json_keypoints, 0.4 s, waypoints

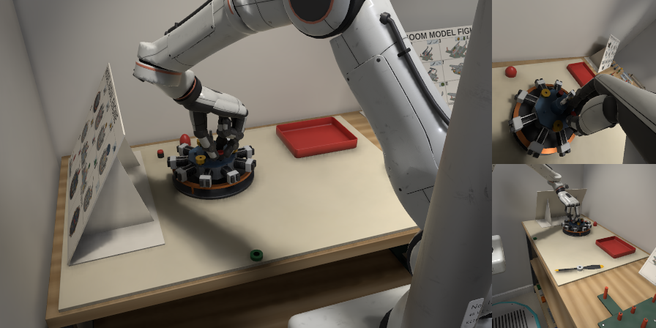R 661 174 107, 1 -4 -100, 44 -90 4, 6, tips 21 54 176, 34 79 178, 8 84 178, -14 61 79, -31 59 72. Base. Camera -248 370 628, 82 -24 -52, -29 -96 -2
{"arm": {"points": [659.6, 178.0, 227.2, 655.1, 185.5, 106.8, 666.6, 162.1, 107.8], "thumb": [20.7, 54.0, 176.4], "index": [33.8, 79.2, 177.9], "middle": [8.3, 83.6, 177.6], "ring": [-14.2, 60.8, 79.0], "little": [-31.3, 59.5, 71.8]}, "base": [0.0, 0.0, 0.000]}

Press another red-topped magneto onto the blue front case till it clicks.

{"arm": {"points": [660.6, 178.2, 229.8, 657.2, 183.0, 109.6, 666.1, 165.0, 110.3], "thumb": [20.4, 66.0, 172.4], "index": [33.5, 77.2, 177.0], "middle": [8.4, 75.6, 174.5], "ring": [-14.7, 60.5, 79.4], "little": [-30.5, 58.8, 72.6]}, "base": [-0.1, 0.1, 0.000]}
